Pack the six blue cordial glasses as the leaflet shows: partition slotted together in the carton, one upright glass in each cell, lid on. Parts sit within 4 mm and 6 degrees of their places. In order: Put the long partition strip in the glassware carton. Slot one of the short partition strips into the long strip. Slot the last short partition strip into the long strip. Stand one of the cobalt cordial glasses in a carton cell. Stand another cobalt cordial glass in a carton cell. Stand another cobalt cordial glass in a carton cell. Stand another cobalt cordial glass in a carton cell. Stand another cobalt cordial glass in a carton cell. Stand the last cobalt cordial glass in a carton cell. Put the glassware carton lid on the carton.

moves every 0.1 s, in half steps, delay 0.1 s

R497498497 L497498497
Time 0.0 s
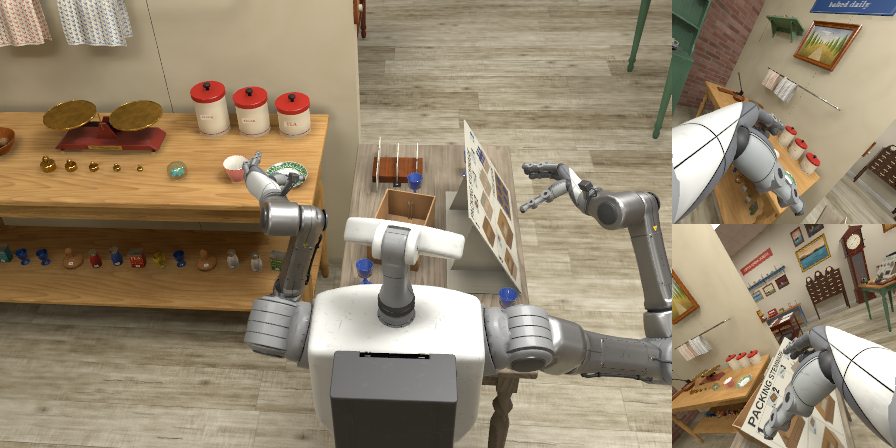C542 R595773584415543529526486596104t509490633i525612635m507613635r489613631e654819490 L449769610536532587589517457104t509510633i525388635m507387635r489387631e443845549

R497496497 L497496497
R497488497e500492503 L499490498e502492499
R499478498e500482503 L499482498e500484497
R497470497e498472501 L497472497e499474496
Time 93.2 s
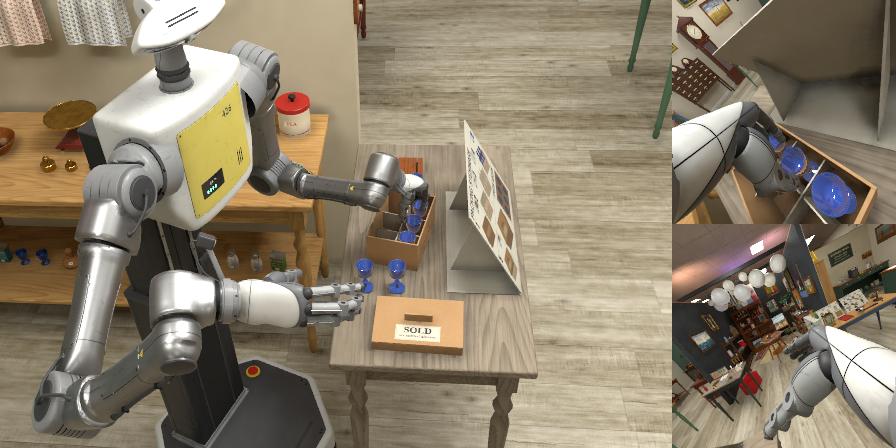C542 R482706450559543568579487440104t509490633i525612635m507613635r489613631e373752430 L533826629500600500428500431038t512487634i516411636m507453580r489456571e438799647

L483474454509534508500e517496517
L485484452509536508500
L485490452508538506500
L483492451508538506500
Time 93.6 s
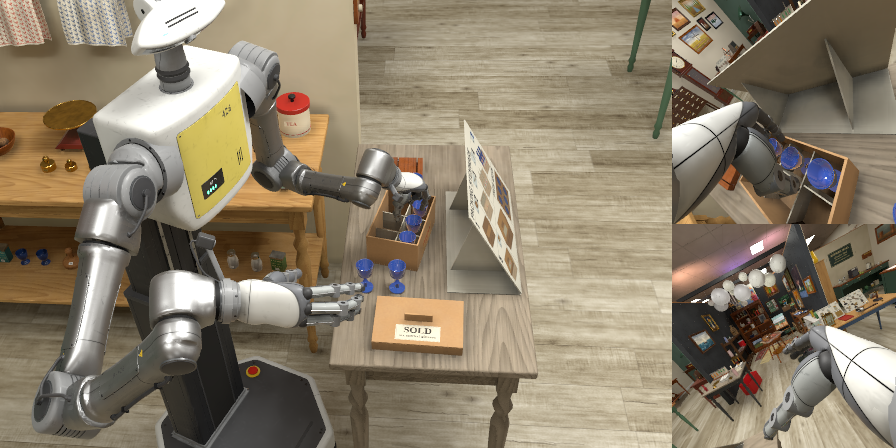C542 R482706450559543568579487440104t509490633i525612635m507613635r489613631e373752430 L530821620496600508413501451040t512488634i516410636m507453580r489456571e441798650

L483494451510536505500
L483496451510536505500
L481498451510538505500
L482500452510538502500e518494514
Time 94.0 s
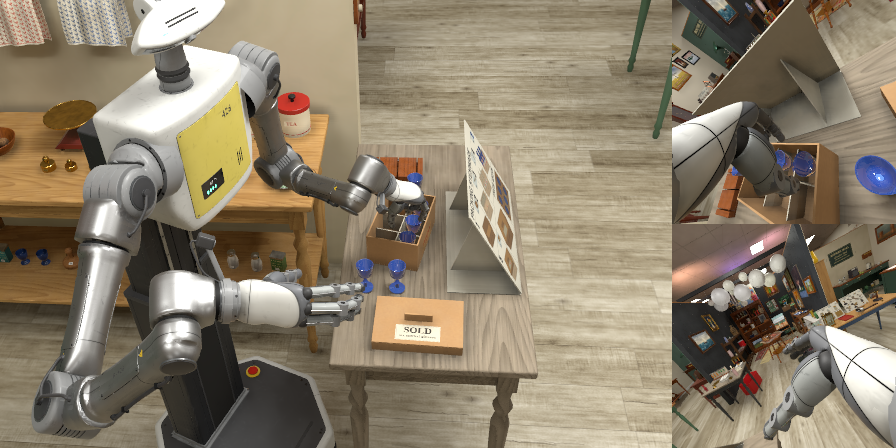C542 R482706450559543568579487440104t509490633i525612635m507613635r489613631e373752430 L527820609496598517403500475040t512488634i516410636m507453580r489456571e443798652

L482502452510536502500e519494513
L482504452510536502500e519496510
L482508452508536501500
L482510452510538499500
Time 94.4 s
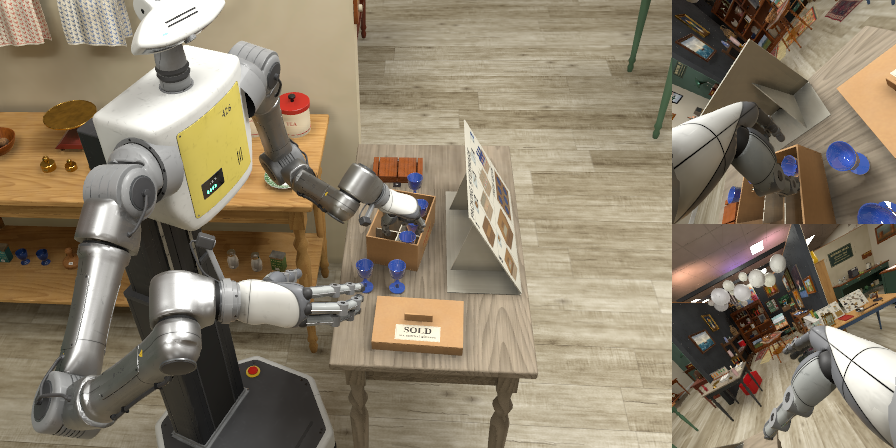C542 R482706450559543568579487440104t509490633i525612635m507613635r489613631e373752430 L523820599501597526400500502040t512488634i516410636m507453580r489456571e447797654

L480516453510536499500
L480524453509536498500
L485530465507528499500
L491530481503516500500
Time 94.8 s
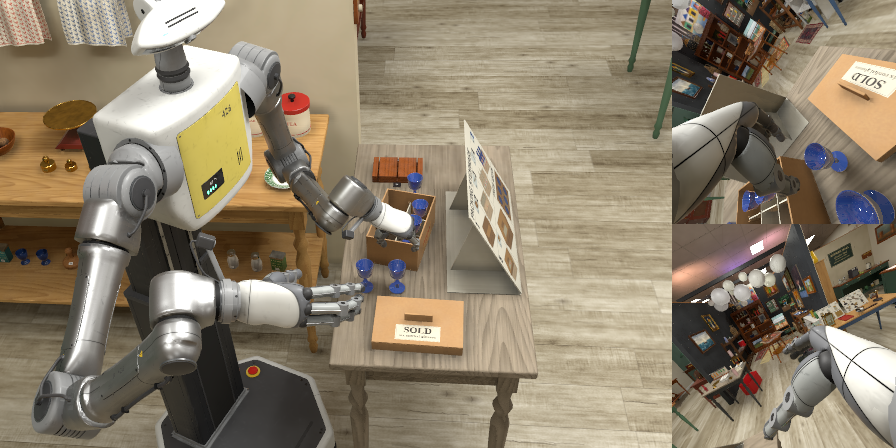C542 R482706450559543568579487440104t509490633i525612635m507613635r489613631e373752430 L520824589510594532404500527040t512488634i516410636m507453580r489456571e449796655

L496522493500508500500
L497510500
hold
hold
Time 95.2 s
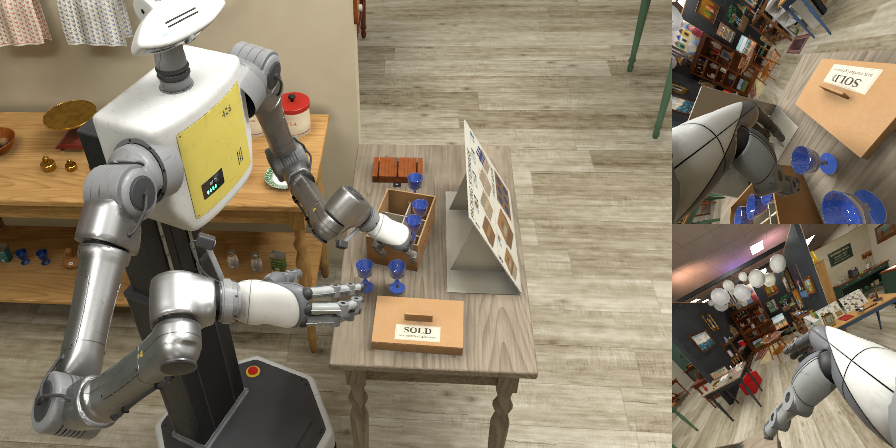C542 R482706450559543568579487440104t509490633i525612635m507613635r489613631e373752430 L519828587511594533405500532040t512488634i516410636m507453580r489456571e449796655

L500510503
L498522504t501498500i500502500e502498506
L498530504t501495500i500505500
L500530503
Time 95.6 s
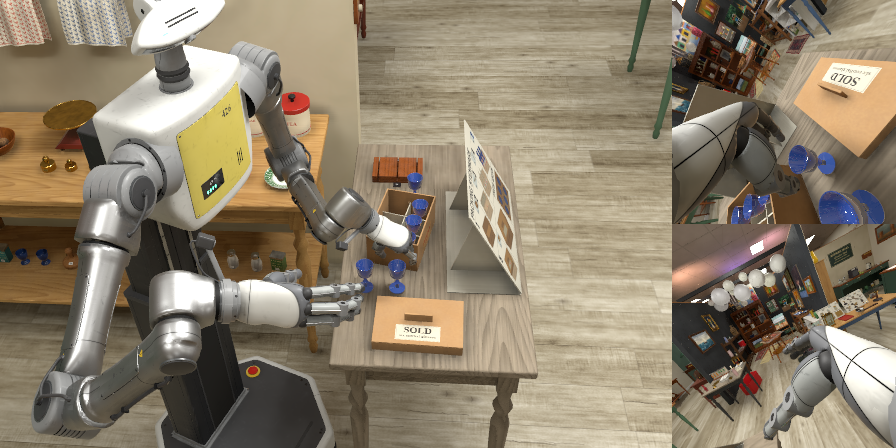C542 R482706450559543568579487440104t509490633i525612635m507613635r489613631e373752430 L519831587511594533405500532038t512487634i516411636m507453580r489456571e449796656

L498528501i500505500
L498522501i500505500
L500514503t500499500i500505500
Lt501498500i500505500
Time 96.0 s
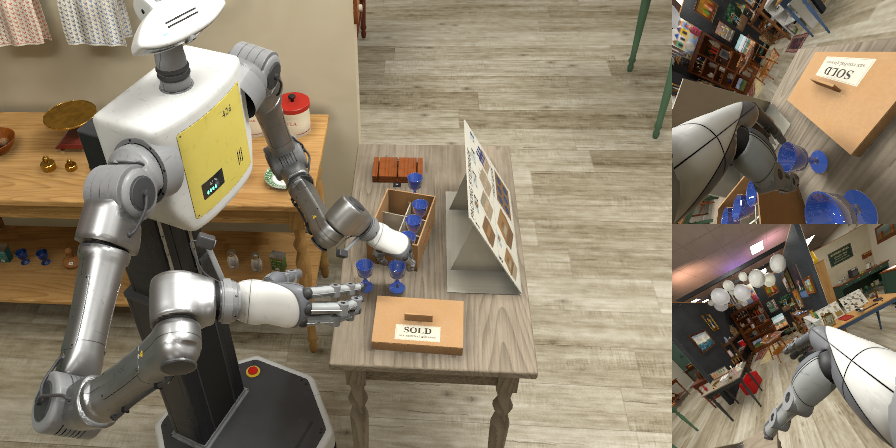C542 R482706450559543568579487440104t509490633i525612635m507613635r489613631e373752430 L519837587511594533405500532031t513483634i517418636m507453580r489456571e448796656

Lt501497500i500505500
Lt501496500i500505500
Lt501496500i500506500
Lt501495500i500506500
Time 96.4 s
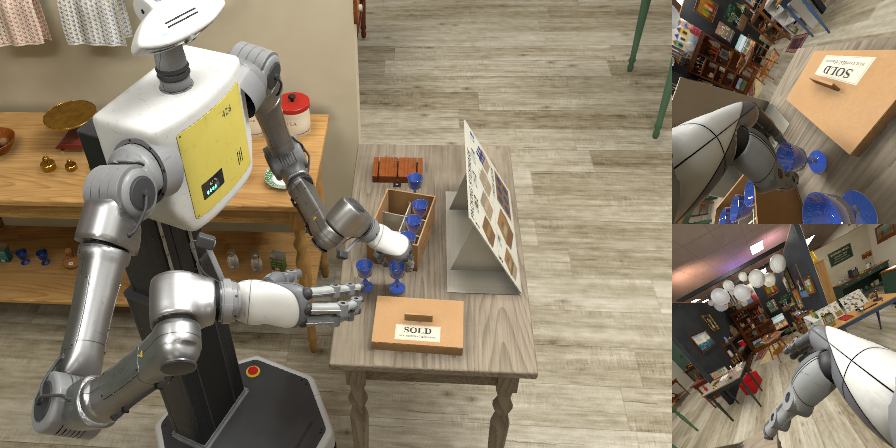C542 R482706450559543568579487440104t509490633i525612635m507613635r489613631e373752430 L519837587511594532405500532025t514480634i517423636m507453580r489456571e448796656

Lt500497499i500504499
Lt501491499i501509498m500500498r500500498
L497496503t501486497i502514496m500500496r500500497
L500484503t501485497r500500497
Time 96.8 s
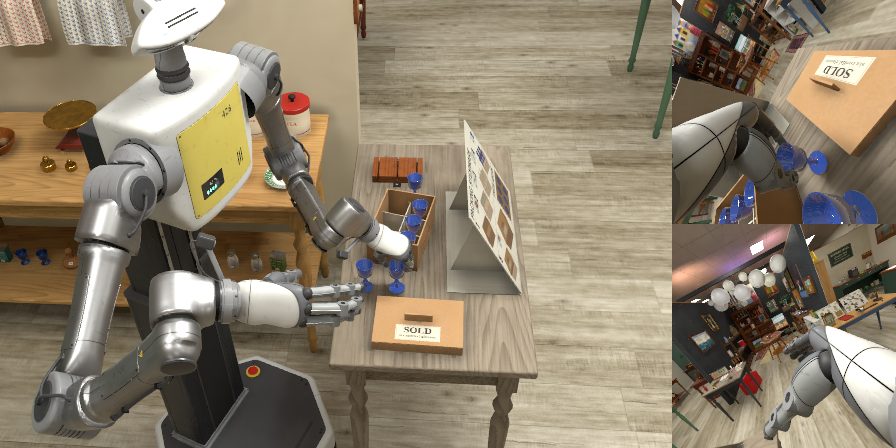C542 R482706450559543568579487440104t509490633i525612635m507613635r489613631e373752430 L519837587511594532405500532024t514479634i517425636m507453579r489456570e447796656

L500466503t501484497i501515496m500500497r500500497
L505438506498498501500t501484497m500500497r500500497
L513416512498496501500t501485497m500500497r500500497e529498493
L528406523500492500500t501485497m500500497r500499497e543496492
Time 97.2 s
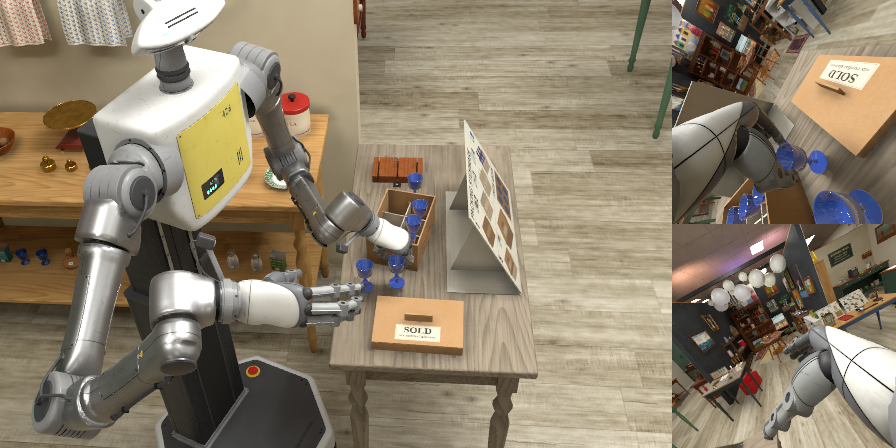C542 R482706450559543568579487440104t509490633i525612635m507613635r489613631e373752430 L520828588511594532405500532023t514478634i516425635m507453574r489456566e450796656

L544408536502488499500t501485497m500500497r500499497e552496489
L556420552500482500500t501485497m500500497r500499497e553496491
L561434566500476500500t501485497m500500497e550492496
L558450582501470502500t500485497m500499497r500499498e539490505
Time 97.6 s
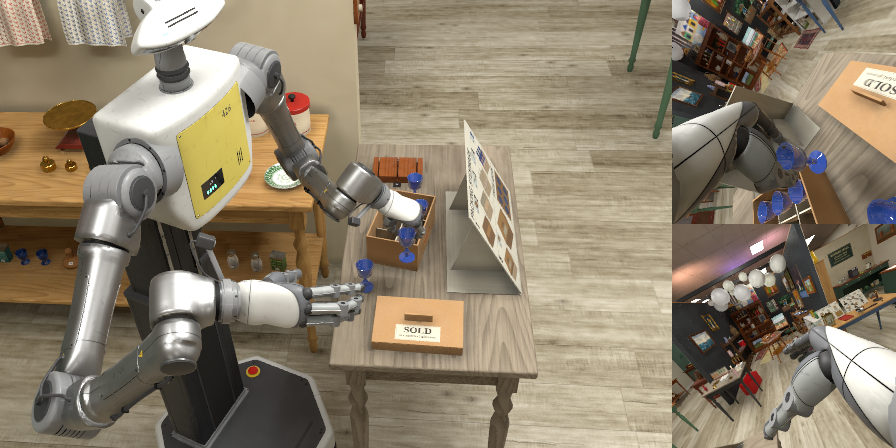C542 R482706450559543568579487440104t509490633i525612635m507613635r489613631e373752430 L529811596508594532402500522023t514478634i516425635m507453570r489455562e459794655

L555464593503466500500t500485497e528488510
L541480602502464499500t500485497m500499499r500498499e510488521
L525492608502462499500t500485497
L505502612502462499500t500485497
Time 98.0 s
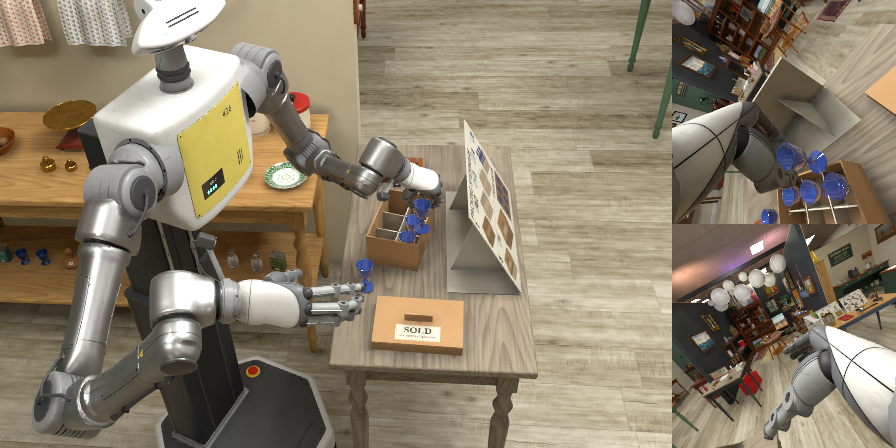C542 R482706450559543568579487440104t509490633i525612635m507613635r489613631e373752430 L539805615499594533400500498023t514478634i516425635m507452568r489454560e461792659

L490508613502462499500t500485497
L470514609502464499500t500485497
L456516602503466500500t500485497
L444518591503470500500t500485497e431492531
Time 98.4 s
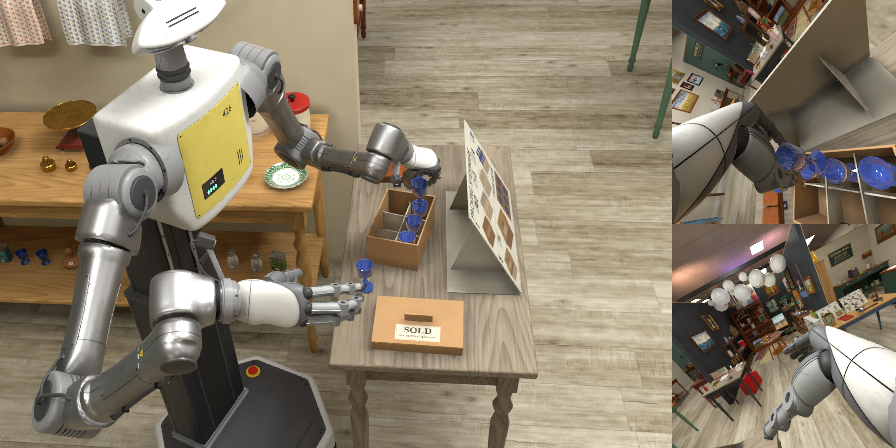C542 R482706450559543568579487440104t509490633i525612635m507613635r489613631e373752430 L536807637491594532404500473023t514478634i516425635m507452568r489453560e450791665

L439516580501474502500t500485497e432490528
L448512559501480502500t500485497e443492520
L465506536502488499500t500485497
L482504516t500485497
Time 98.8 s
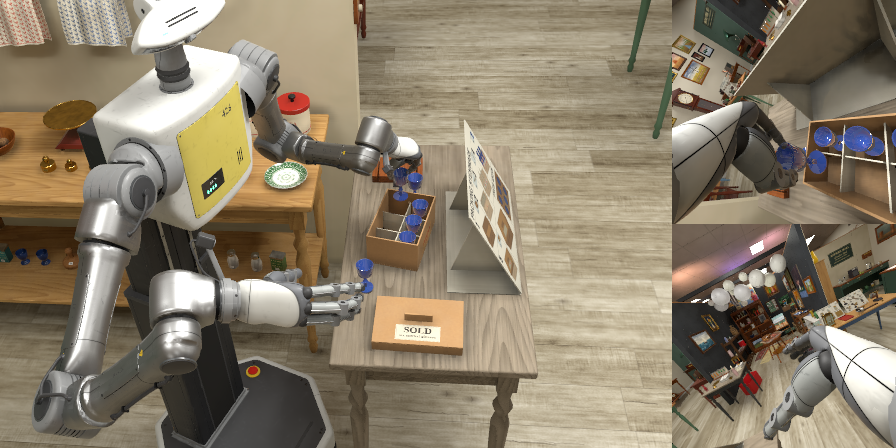C542 R482706450559543568579486440104t509490633i525612635m507613635r489613631e373752430 L525809651485594530410499457023t514478634i516425635m507452568r489453560e438789670

Lt499485497
L498500501501500502500t499485497
Lt499485497
Lt499485497
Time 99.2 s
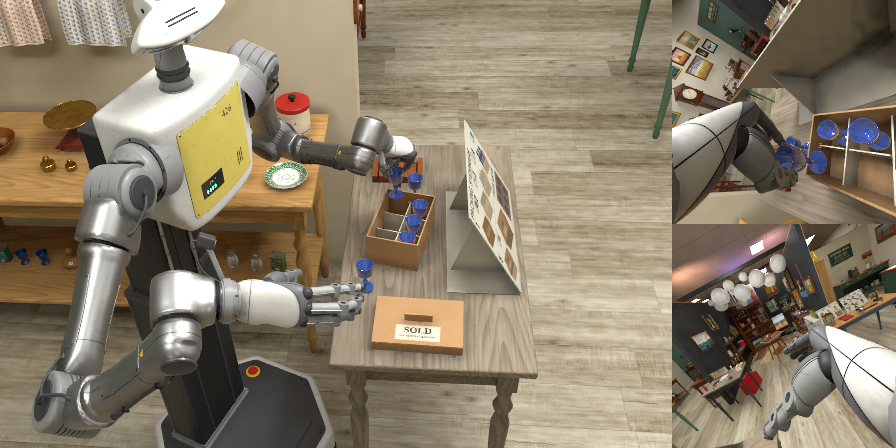C542 R482706450559543568579487440104t509490633i525612635m507613635r489613631e373752430 L524810652485594531410500456023t514478634i516425635m507452568r489453560e438789670

Lt499485497
Lt499485497
Lt499485497
L498500501t499485497
Lt499485497
Lt499485497
Lt499485497
Lt499485497
L498506501t498485497
L500518500t498485497
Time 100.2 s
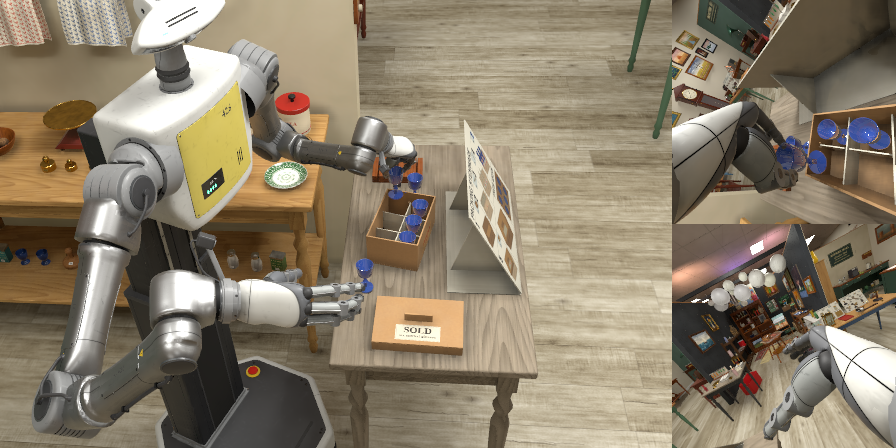C542 R482706450559543568579487440104t509490633i525612635m507613635r489613631e373752430 L524810652485594531410500456023t514478634i516425635m507452568r489453560e437789670

L500532500t498485497i503515496
L500544500t498485497
L498554501t498485497
L498562501t498485497e483502496
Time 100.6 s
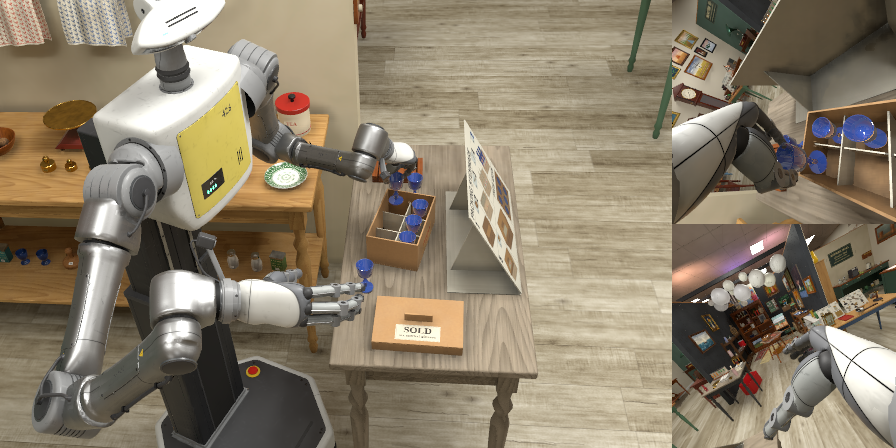C542 R482706450559543568579487440104t509490633i525612635m507613635r489613631e373752430 L524817652485594531410500456023t514478634i517426635m507452568r489453560e434790668

L498566501t498485497e486502496
L498562501t498485497e489502494
L498550501t498485497e491502492
L498534501t498485497e495502494
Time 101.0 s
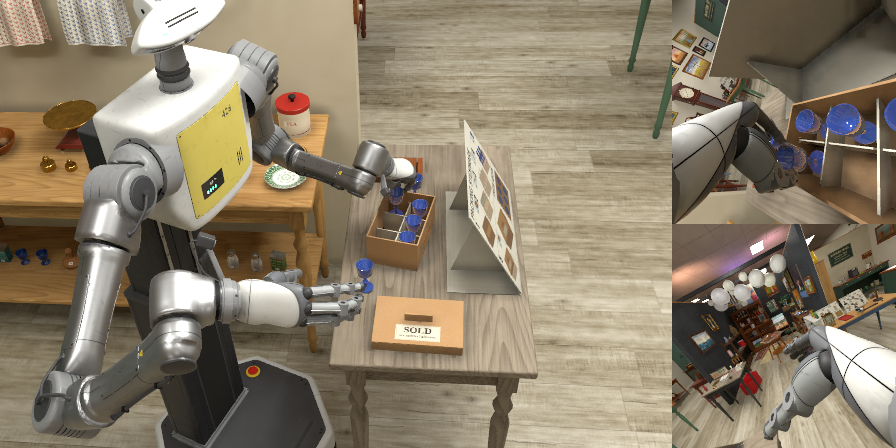C542 R482706450559543568579487440104t509490633i525612635m507613635r489613631e373752430 L524831652484594531410500456023t514478634i517426635m507452568r489453560e432790667

L498522501t498485497i501515497e497502497
L498516501t498485497e497502497
L498512501t499492499i501508499e500500497
L498506501t500501500i501500500
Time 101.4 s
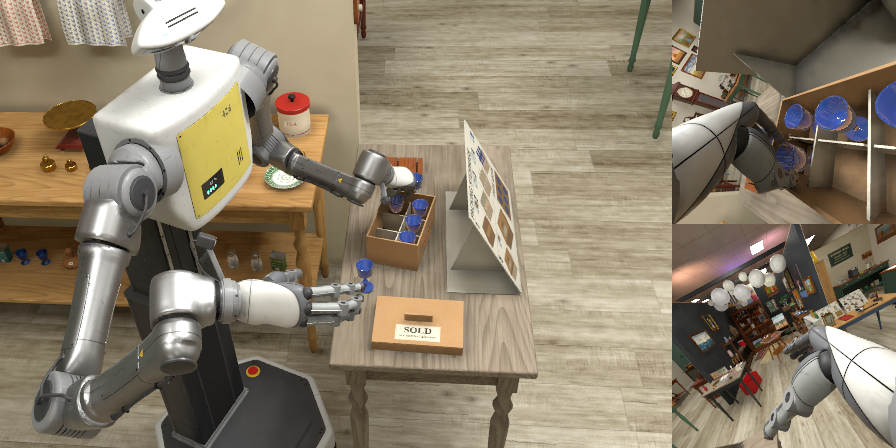C542 R482706450559543568579487440104t509490633i525612635m507613635r489613631e373752430 L524836652485594531410500456023t514478634i517425636m507452568r489453560e431791667

hold
Li500499500
Lt500501500
Li500499499
Lt500503500i500497499
hold
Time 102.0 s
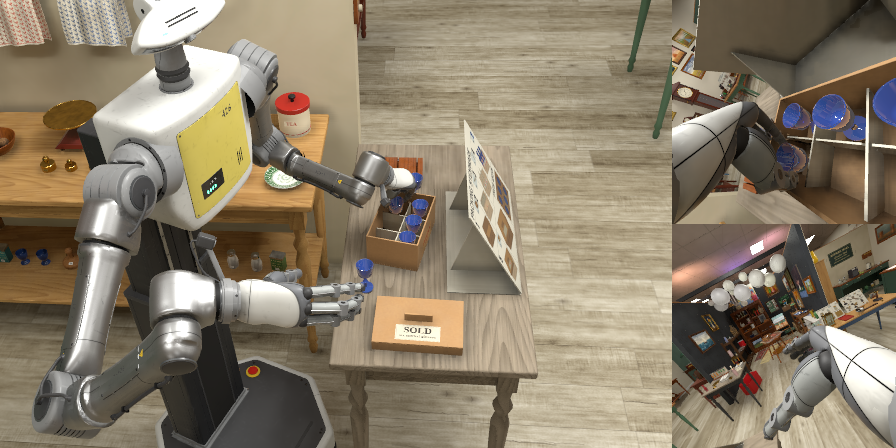C542 R482706450559543568579487440104t509490633i525612635m507613635r489613631e373752430 L524836652485594531410500456027t513481634i517423635m507452568r489453560e431791667

Lt500501500i500498500m500500501
Lt500501500
hold
L500500500t499505500i499495501m500501503r500502504
L502498496i499495500m500501506r500501505
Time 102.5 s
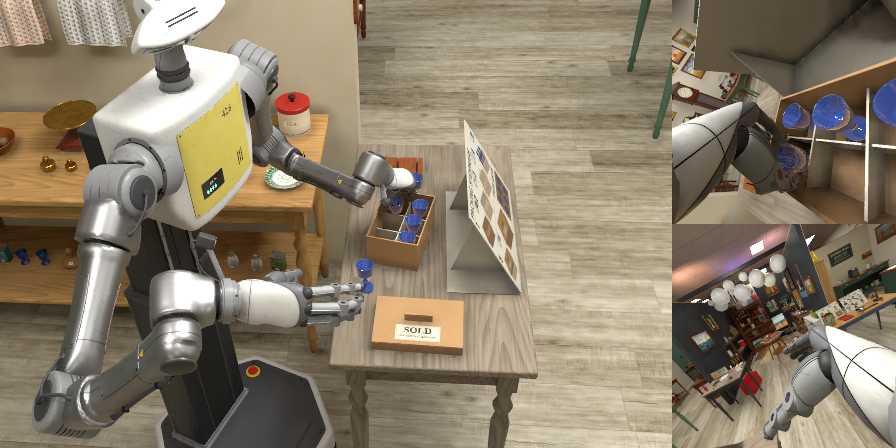C542 R482706450559543568579487440104t509490633i525612635m507613635r489613631e373752430 L524836652485594531410500456030t513482634i517420635m507452569r489454561e431791667

L502488493t499505500m500500506r500501506
L502474496i500498500m500500507r500501506
L503458503500502500500t499505500i500497500m500500505
L504442510500508500500i500495500m500500504r500502504
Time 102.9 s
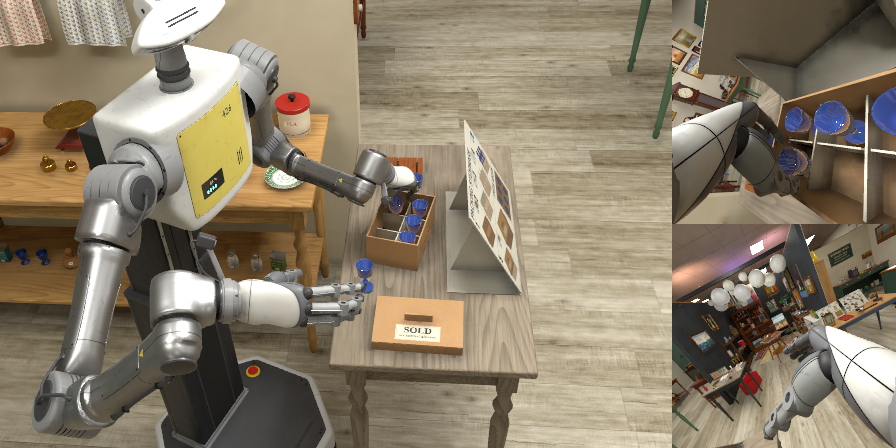C542 R482706450559543568579487440104t509490633i525612635m507613635r489613631e373752430 L525831651485594531410500457038t512488634i517415635m507453578r489455569e432791667

L510438523500518500500t500501500m500500502
L516452539501530502500t500499500e504460565
L519470549500536500500e496446578
L521482554500538500500t500499500
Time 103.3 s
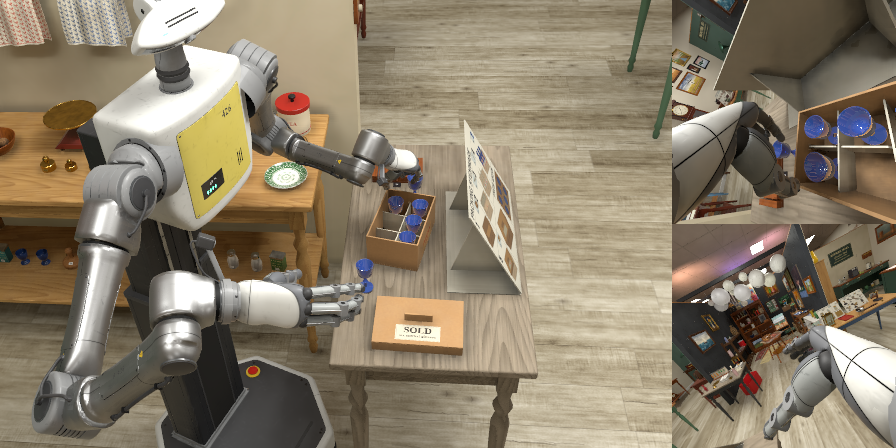C542 R482706450559543568579487440104t509490633i525612635m507613635r489613631e373752430 L528821657491594534403500474040t512489634i516411635m507453580r489457571e433783678

L521490554499540498500
L521494554499540498500
L521500554499540498500
L521504551499540498500
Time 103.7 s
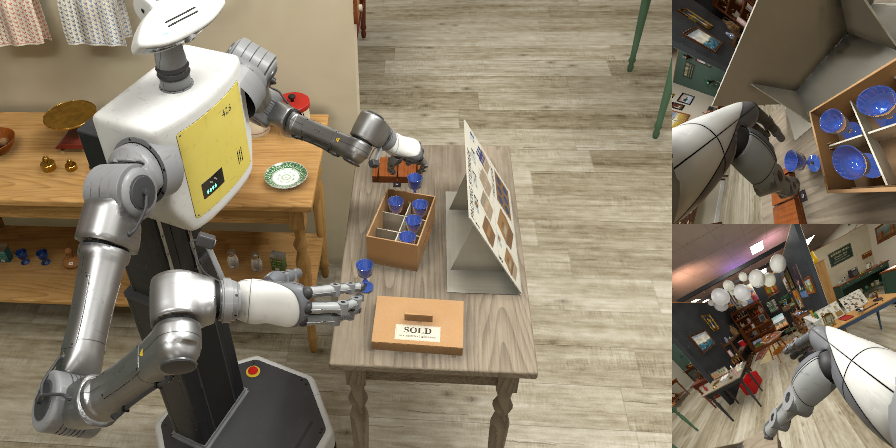C542 R482706450559543568579486440104t509490633i525612635m507613635r489613631e373752430 L533820668500594535400499502040t512488634i516411635m507453580r489457571e430770693

L522514550499540498500
L521524548499538498500
L517532541499530498500
L511534528499520498500
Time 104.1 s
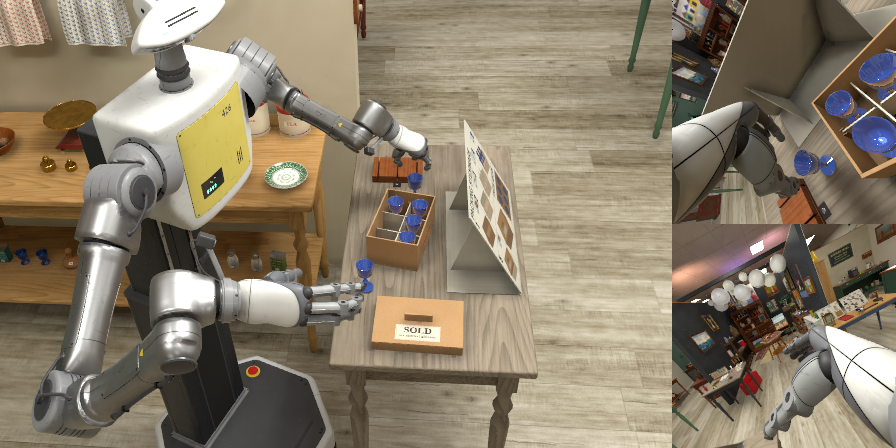C542 R482706450559543568579486440104t509490633i525612635m507613635r489613631e373752430 L538824677509594534404499528040t512488634i516411635m507453580r489457571e431759702

L503528513499510498500
L500514506
hold
hold
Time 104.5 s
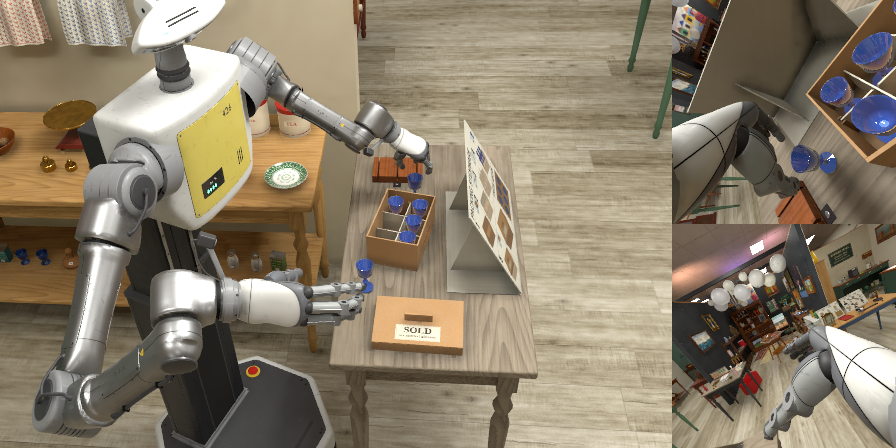C542 R482706450559543568579487440104t509490633i525612635m507613635r489613631e373752430 L539828679511594533405500532040t512488634i516411635m507453580r489457571e431759702

hold
L498510501
L499520498498502501500i500502500
L499528498t501497500i500505500
L497530500i500505500
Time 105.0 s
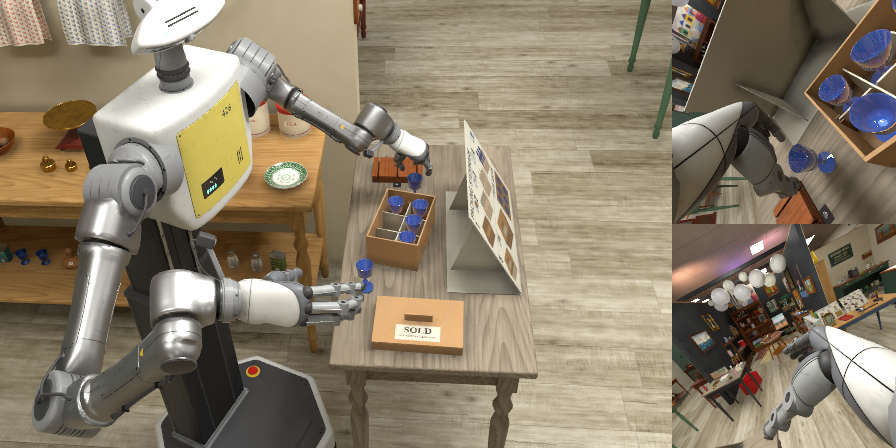C542 R482706450559543568579487440104t509490633i525612635m507613635r489613631e373752430 L539831679511594532406500533039t512488634i517412635m507453580r489457571e431760701

L496528501i500505500
L497522500t501498500i500505500
L500512500
Lt501498500i500505500
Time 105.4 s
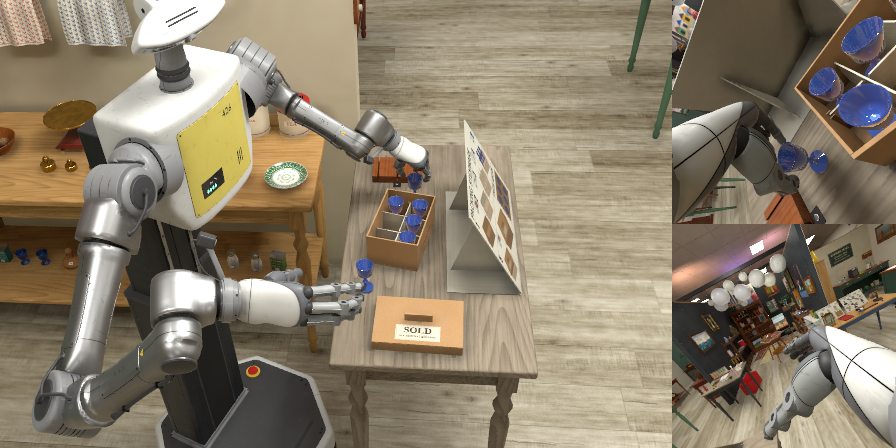C542 R482706450559543568579486440104t509490633i525612635m507613635r489613631e373752430 L539837679511594532406500533033t513485634i517418635m507453580r489457571e431763698

Lt501497500i500504500
Li500504500
Lt501496500i500505500
Lt501496500
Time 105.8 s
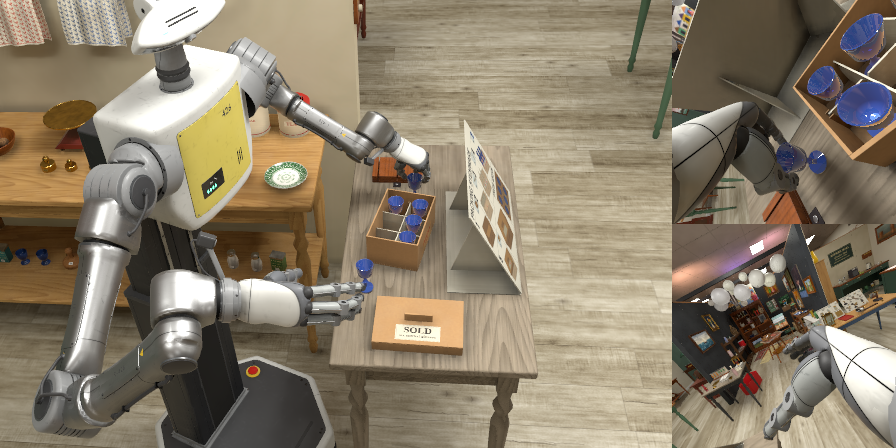C542 R482706450559543568579487440104t509490633i525612635m507613635r489613631e373752430 L539837678511594532406500533028t513482634i517423635m507453580r489457571e431763698

Lt501496500i499500500
Lt500497500i500504499
L498496501t500492499i501510498m500500498r500499498
L498484501t501487498i502515497m500500496r500500497
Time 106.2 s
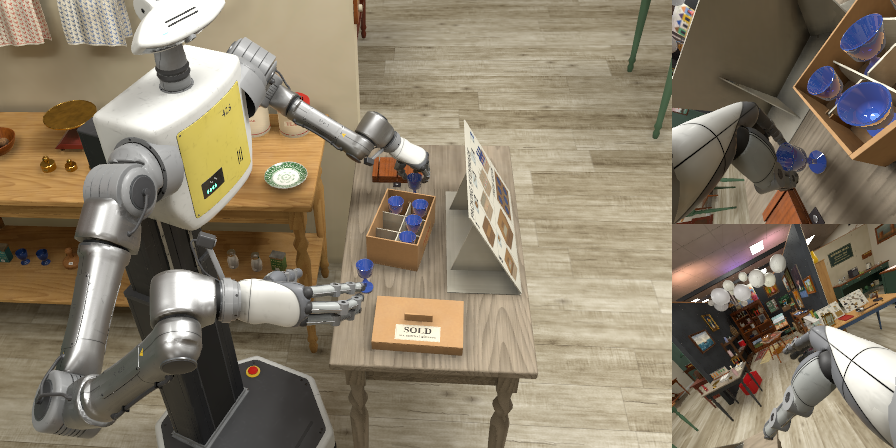C542 R482706450559543568579487440104t509490633i525612635m507613635r489613631e373752430 L539837678511594532406500533025t514480634i516424635m507453580r489457571e431763698

L498470501t501486498i502514497r500500497
L497458500t501484497i502514496m500500497r500500497
L497448500t501484497m500500497r500500497
L496438498500502500500t501484497m500500497r500500497
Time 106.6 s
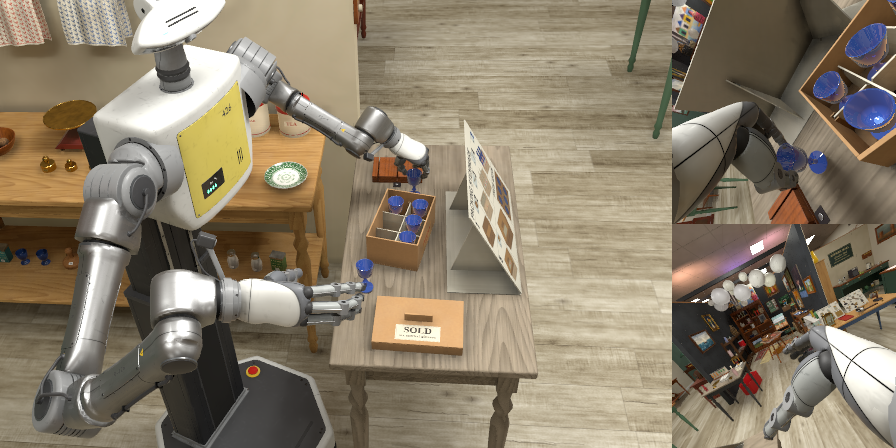C542 R482706450559543568579486440104t509490633i525612635m507613635r489613631e373752430 L539831678511594532406500533024t514480634i517426635m507453575r489456567e431759702

L495428494500506500500t501485498i501514497m500500497r500499497e506444534
L487426479500516500500t501485498m500500497r500499497e505432539
L478430463500528500500t501485498m500500497r500499497e505422539
L473446454500534500500t501485497m500500497r500499497e503426534
